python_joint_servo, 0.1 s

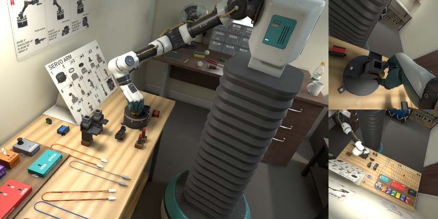R joints -2 50 78 88 -86 -100, 298 -449 96, 0 1 -100, 5 100 1, 15, tips 16 27 124, 15 68 125, 6 45 69, -10 41 62, -21 41 56. Torso joints 450. Base. Camera 1099 76 758, -76 -35 -55, -51 84 17
arm.servo_j([-0.035, 0.869, 1.368, 1.530, -1.502, -1.754])
arm.gripper.move(0.015)
arm.move_thumb(0.016, 0.027, 0.124)
arm.move_index(0.015, 0.068, 0.125)
arm.move_middle(0.006, 0.045, 0.069)
arm.move_ring(-0.010, 0.041, 0.062)
arm.move_little(-0.021, 0.041, 0.056)
torso.move(0.450)
base.move(0.000, 0.000, 0.000)

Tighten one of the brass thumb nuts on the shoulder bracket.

arm.servo_j([-0.035, 0.869, 1.369, 1.530, -1.501, -1.754])
arm.gripper.move(0.012)
arm.move_thumb(0.003, 0.030, 0.124)
arm.move_index(0.028, 0.065, 0.125)
arm.move_little(-0.021, 0.041, 0.055)
